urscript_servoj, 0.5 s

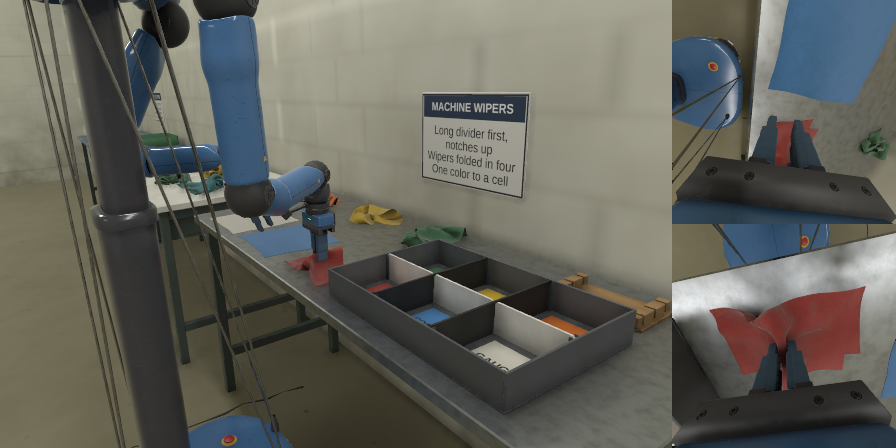R joints -36 -4 96 0 -92 36, 352 -19 49, 1 1 -100, 1 100 1, 13. L joints -29 -38 129 -10 -74 -60, 268 153 113, 35 -1 -94, 94 -1 35, 22. Torso joints 815. Base. Camera -264 -1117 512, 50 82 -29, 85 -53 -5
servoj([-0.6269, -0.0631, 1.6774, 0.0003, -1.6035, 0.6368]) # right
rq_move(219) # right
servoj([-0.5068, -0.6565, 2.2592, -0.1701, -1.2913, -1.0493]) # left
rq_move(196) # left
set_torso([0.815])
set_base([0.000, 0.000, 0.0000])

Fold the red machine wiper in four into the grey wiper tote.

servoj([-0.6270, -0.0536, 1.8917, 0.0002, -1.8303, 0.6370]) # right
rq_move(228) # right
servoj([-0.5070, -0.6569, 2.2585, -0.1703, -1.2902, -1.0489]) # left
set_base([0.000, 0.000, 0.0003])
